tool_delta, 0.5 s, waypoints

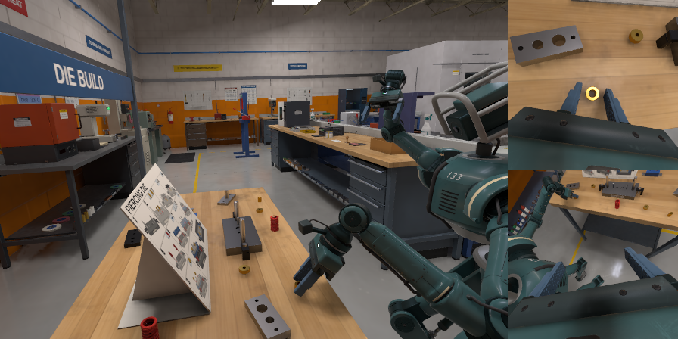R 475 76 1084, -46 75 -47, -66 6 75, 110. L 92 422 588, -58 81 6, 10 0 99, 41. Base. Camera 445, -1 23 97, 100 4 0

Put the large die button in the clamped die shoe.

L502500497500500500460
